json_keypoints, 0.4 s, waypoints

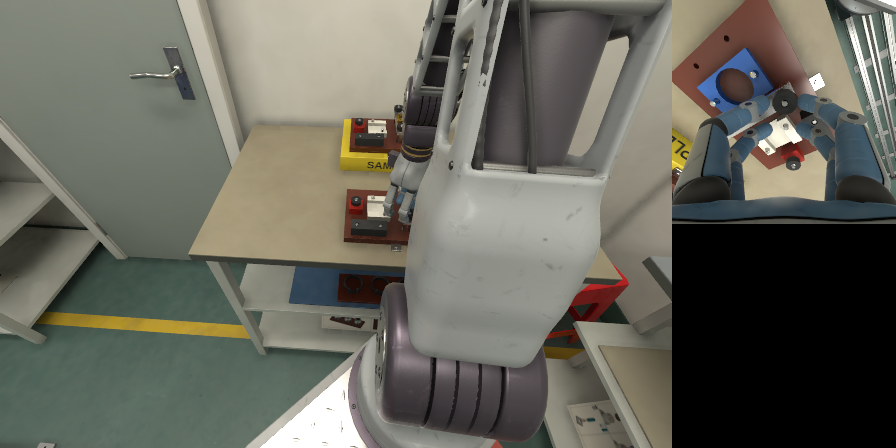R 559 -275 76, 1 -1 -100, -28 96 -1, 30, tips 18 -23 146, 18 23 147, -18 22 146, -18 -22 146. Base. Camera 287 141 543, 53 -42 -74, -63 -78 0
{"arm": {"points": [558.5, -273.5, 196.3, 566.3, -298.6, 76.5, 552.3, -250.7, 76.0], "thumb": [18.0, -23.0, 146.3], "index": [18.4, 22.9, 146.7], "middle": [-18.4, 21.9, 146.2], "ring": [-18.4, -22.5, 146.3]}, "base": [0.0, 0.0, 0.000]}

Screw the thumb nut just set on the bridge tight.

{"arm": {"points": [556.6, -269.4, 196.2, 570.1, -291.7, 76.5, 545.3, -248.9, 75.9], "thumb": [18.0, -22.6, 145.8], "index": [18.4, 22.1, 146.4], "middle": [-18.4, 21.5, 146.4], "ring": [-18.4, -22.6, 146.2]}, "base": [0.0, 0.1, 0.000]}
